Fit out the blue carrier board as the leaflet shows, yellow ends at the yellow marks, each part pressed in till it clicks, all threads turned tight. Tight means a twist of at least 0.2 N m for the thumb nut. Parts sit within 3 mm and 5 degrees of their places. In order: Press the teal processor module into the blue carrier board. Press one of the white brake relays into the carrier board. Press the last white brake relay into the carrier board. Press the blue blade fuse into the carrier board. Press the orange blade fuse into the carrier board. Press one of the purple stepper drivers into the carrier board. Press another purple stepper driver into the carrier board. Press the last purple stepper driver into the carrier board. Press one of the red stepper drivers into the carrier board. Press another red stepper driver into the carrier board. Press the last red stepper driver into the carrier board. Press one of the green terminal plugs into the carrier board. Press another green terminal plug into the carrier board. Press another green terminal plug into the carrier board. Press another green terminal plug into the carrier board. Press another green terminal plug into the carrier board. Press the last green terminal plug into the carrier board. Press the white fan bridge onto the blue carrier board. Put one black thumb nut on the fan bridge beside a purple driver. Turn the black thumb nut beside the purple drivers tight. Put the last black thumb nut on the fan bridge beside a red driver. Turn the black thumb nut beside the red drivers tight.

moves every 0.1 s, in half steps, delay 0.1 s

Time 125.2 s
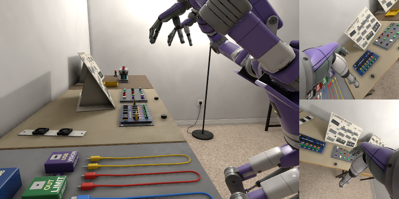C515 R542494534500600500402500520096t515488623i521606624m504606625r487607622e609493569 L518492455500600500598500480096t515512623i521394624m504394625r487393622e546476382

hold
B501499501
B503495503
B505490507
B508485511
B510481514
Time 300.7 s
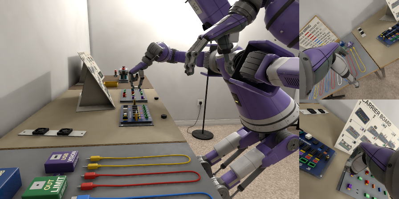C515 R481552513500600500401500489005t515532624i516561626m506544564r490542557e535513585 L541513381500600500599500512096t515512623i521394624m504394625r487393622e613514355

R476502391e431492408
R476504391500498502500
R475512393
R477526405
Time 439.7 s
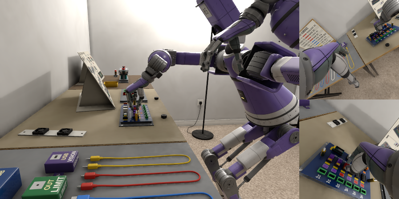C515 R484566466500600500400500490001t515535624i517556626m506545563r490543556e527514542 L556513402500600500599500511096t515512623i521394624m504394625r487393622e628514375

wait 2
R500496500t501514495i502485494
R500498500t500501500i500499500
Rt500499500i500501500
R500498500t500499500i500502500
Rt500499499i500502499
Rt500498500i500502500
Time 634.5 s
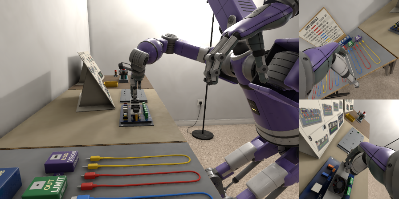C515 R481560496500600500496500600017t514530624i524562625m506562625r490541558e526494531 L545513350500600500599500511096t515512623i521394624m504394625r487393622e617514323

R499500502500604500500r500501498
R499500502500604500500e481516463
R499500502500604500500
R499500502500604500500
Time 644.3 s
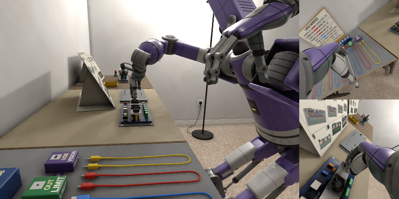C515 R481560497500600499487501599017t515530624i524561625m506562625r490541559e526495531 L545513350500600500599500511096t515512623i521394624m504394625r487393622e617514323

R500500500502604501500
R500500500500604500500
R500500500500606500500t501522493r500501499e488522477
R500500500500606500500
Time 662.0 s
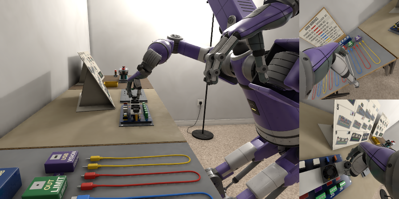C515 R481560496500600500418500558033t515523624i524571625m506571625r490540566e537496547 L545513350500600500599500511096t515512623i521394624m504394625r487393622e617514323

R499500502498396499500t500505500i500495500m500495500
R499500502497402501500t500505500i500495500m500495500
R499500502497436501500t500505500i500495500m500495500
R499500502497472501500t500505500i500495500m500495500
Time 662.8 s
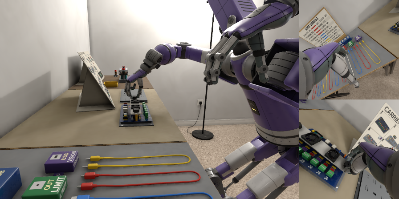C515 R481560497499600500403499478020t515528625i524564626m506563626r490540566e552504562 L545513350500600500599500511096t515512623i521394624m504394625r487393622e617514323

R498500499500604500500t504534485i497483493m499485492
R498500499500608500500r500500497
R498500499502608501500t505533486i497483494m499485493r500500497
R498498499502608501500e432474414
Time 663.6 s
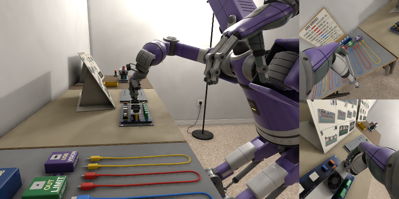C515 R481560496500600500467500594016t513531624i523562625m505561625r490540559e528497535 L545513350500600500599500511096t515512623i521394624m504394625r487393622e617514323

R499498502502606501500e475490437
R499500502503610499500r500501498e479498443
R499498502501610498500
R499498502500610500500t509533486r500501499
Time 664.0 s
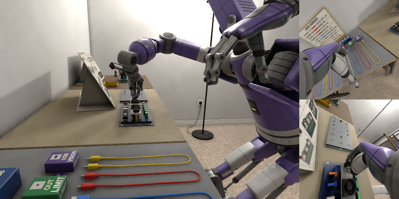C515 R481560496500600500552500585016t511531624i523562625m505562625r490542557e521495520 L545513350500600500599500511096t515512623i521394624m504394625r487393622e617514323

R500498500500606500500
R502498501500606500500t512530488i498486495m500485493r500501499e496518500
R502498501500608500500t513533486i498485494m500483492
R501498498500602500500t515533486
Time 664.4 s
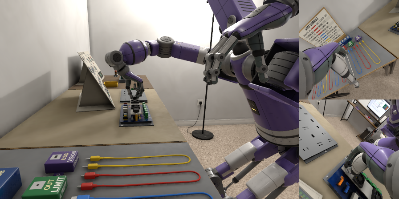C515 R481560497500600500594500534015t508531623i524560625m506563625r490543556e520499519 L545513350500600500599500511096t515512623i521394624m504394625r487393622e617514323

R501498498498562499500t517533486m498482491
R501498498497524501500t520533486m497480491
hold
Rt519533485m500482491
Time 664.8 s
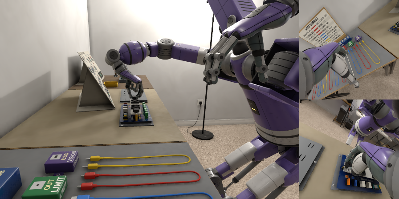C515 R481561497501600500599499486014t507532623i525559624m505563625r490543555e521501523 L545513350500600500599500511096t515512623i521394624m504394625r487393622e617514323

Rt513526490i497490496m501487494
R501496498500496500500t504509498i499497499m501496498
R501496498500494500500t499500500i500501500m499500500
R501496498500492500500t499499500m499501500
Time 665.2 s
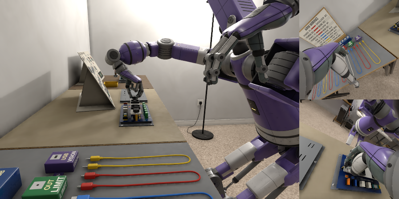C515 R481560497500600500599500488015t510531624i526559625m505563625r490543555e521501523 L545513350500600500599500511096t515512623i521394624m504394625r487393622e617514323

R501498498500486500500t500498500i500502500m499501500
R501498498500454500500i500502500m500502500
R501500498500418500500t501495500i500506500m500506500r500499502
R501500498500400500500t503492500i499509500m501508500r500499505
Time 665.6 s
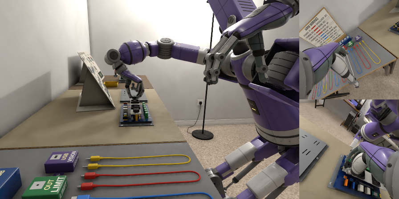C515 R481560497500600500599500512021t510528624i526562625m504565626r490543555e520500521 L545513350500600500599500511096t515512623i521394624m504394625r487393622e617514323

R500500500502398501500t505493500i498507501m501505500r500499506e504474491
R499500502502398501500t504497500r500499505
R500498500500398500500t502501500i499501500m501500499r500499505
R500498500500400500500t501502500m501500500r500499504
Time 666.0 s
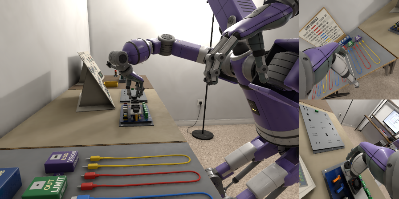C515 R481560497500600500565500576034t514521624i524570626m505571626r490542561e521496519 L545513350500600500599500511096t515512623i521394624m504394625r487393622e617514323

R500500500500398500500m501500500r500499504e521468531
R500500500500398500500
R500500500500398500500
R502500501500398500500
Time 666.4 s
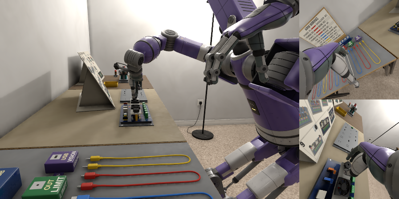C515 R481560497500600500495500600033t515523624i524570625m506571625r490540566e525490526 L545513350500600500599500511096t515512623i521394624m504394625r487393622e617514323

R500500500500400500500e537514575
R500500500500400500500e543540588
R500502500500400500500e550552591
R502500501500400500500
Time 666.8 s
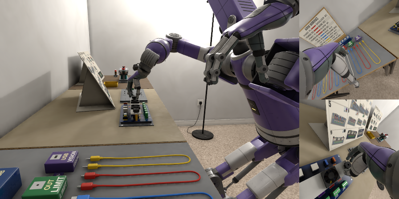C515 R481560497500600501429500570033t515523624i524570625m506571625r490540566e533493541 L545513350500600500599500511096t515512623i521394624m504394625r487393622e617514323

R502500501498400499500
R499500502498402499500
R499500502497400501500t500502500i500498500m500497500
R499500502497406501500t500504500i500496500m500495500
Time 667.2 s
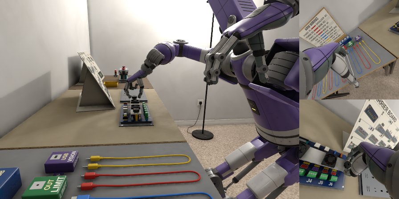C515 R481560496500600501400500503033t515523624i524570625m506571625r490540566e546500557 L545513350500600500599500511096t515512623i521394624m504394625r487393622e617514323

R499502502498410499500t500504500m500495500
R497500503498434499500t500504500i499496500m500495500
R497498503497470501500t500504500i499496500m500495500e507496503
Ri500496500m500495500
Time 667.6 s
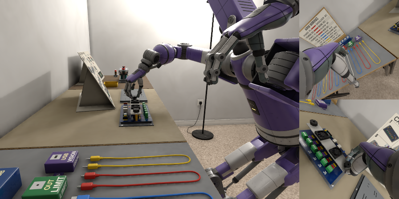C515 R481560497499600501414500450023t515527624i524566625m506565625r490540566e553505563 L545513350500600500599500511096t515512623i521394624m504394625r487393622e617514323

R498500499498504499500t500498500i500496500m500495500
Rt500503500i500499500m500498499
Rt502516495i499494498m500493496r500500498
R502502501501518498500t503530490i498489496m499489494r500500497
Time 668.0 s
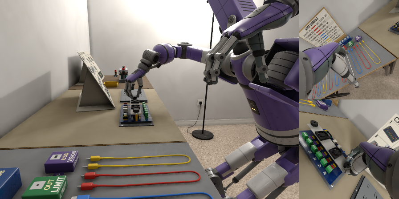C515 R481560497499600500413499450020t515527625i524563625m506562626r490540566e554504563 L545513350500600500599500511096t515512623i521394624m504394625r487393622e617514323

R502502501501540498500t504534486i498486495m499485493
R500500500500554500500t505531487i498486495r500500497e484508491
R498500499499556502500t508532486i497485494m499483492r500500497
R499500502500556500500i497486495m499482492
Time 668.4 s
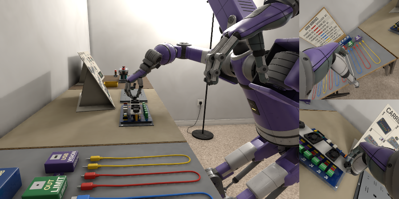C515 R481560496500600500403500477016t509531623i524561625m507563625r490540562e552504562 L545513350500600500599500511096t515512623i521394624m504394625r487393622e617514323

R499500502500558500500t513532487r500500497
R499500502500558500500
R498500504501558498500t516532486m498480490r500501497
R499500506501558498500e463478464
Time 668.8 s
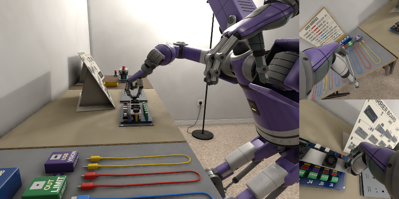C515 R481560496499600499401499517015t508531623i524559624m507564626r490541559e546503558 L545513350500600500599500511096t515512623i521394624m504394625r487393622e617514323

R499500506501560498500
R499500506503562499500t517532486r500501498
R501500507503560499500
R501500507501560498500t520532486m499479490r500501499e465482454
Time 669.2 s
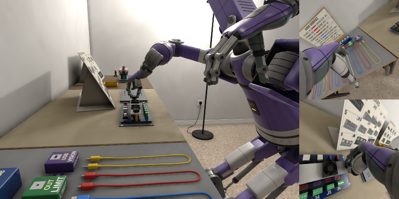C515 R481560496499600500417499555014t506532623i524558624m506564626r490542557e538500550 L545513350500600500599500511096t515512623i521394624m504394625r487393622e617514323

R501500507501558498500
R503500508501544498500t522532486r500501500
R503500503500520500500t523533485
hold
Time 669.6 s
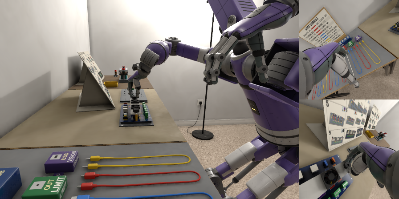C515 R481560497499600500439500579015t507531623i524560625m510562625r490543556e532498542 L545513350500600500599500511096t515512623i521394624m504394625r487393622e617514323

R500500500501504498500i497487494m495480489
hold
Rm494479489
Rt516530488i497488496
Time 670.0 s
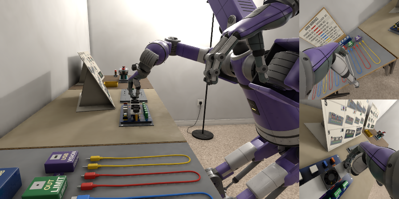C515 R481560497500600501440499580015t508531623i524560624m511562625r490543556e532498541 L545513350500600500599500511096t515512623i521394624m504394625r487393622e617514323

R500500500500500500500t510514496i498494498m496490496
R500502500500496500500t500499500i500501500m501500500
R500502500500494500500m501501500
R501502498498492499500t501498500i500502500m501502500
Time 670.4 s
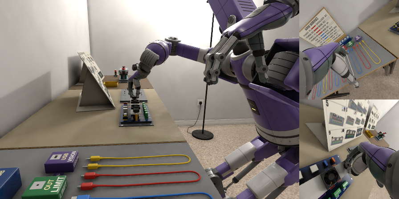C515 R481560497500600501438499578017t506530623i524561624m510563626r490543556e532498542 L545513350500600500599500511096t515512623i521394624m504394625r487393622e617514323

R501502498498468499500t502498500i500502500m502502500
R500502500500434500500t502496500i500504500m502503499
R502500501500414500500t505492500i500510500m500508499r500498504
R502500501500406500500t505494501i500508501m498507499r500499505e562516564
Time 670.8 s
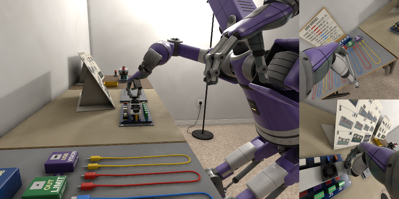C515 R481561497500600500416500554023t508527623i525564624m512567625r490543556e536499547 L545513350500600500599500511096t515512623i521394624m504394625r487393622e617514323

R500500500500404500500t505497501i499505501m496504500r500499505
R500498500499406502500t504501501m495499501r500499507
R499498502497408501500t503506500i499495500m497496500
R499500502498408499500m498495500r500499504e538512527
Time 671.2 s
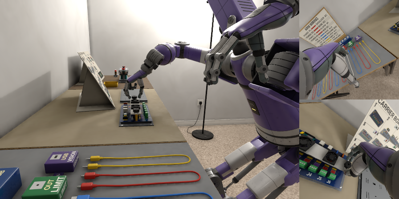C515 R481560496500600501401500487033t514523624i524571625m507572625r490541564e548503559 L545513350500600500599500511096t515512623i521394624m504394625r487393622e617514323

R499500502498430499500t501505500i500495500m500495500
R497498501497462501500t500503500i500495500m500495500
Rt500503500i500495500m500495500
R500500500500502500500t500501500i500495500m500495500
